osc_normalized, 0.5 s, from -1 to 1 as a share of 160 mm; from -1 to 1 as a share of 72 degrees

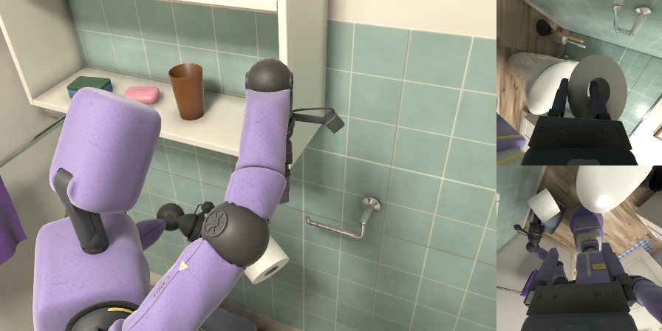R 367 42 1039, 0 0 -100, 0 -100 0, 68. L 346 251 691, 79 -35 -50, 47 -17 87, 33. Camera 172 -545 1542, 20 77 -60, 95 -30 -7

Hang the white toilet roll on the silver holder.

[0.000, 0.000, 0.000, 0.000, 0.000, 0.000, -1.00, 0.092, 0.191, -0.319, -0.026, 0.011, 0.196, 1.00]
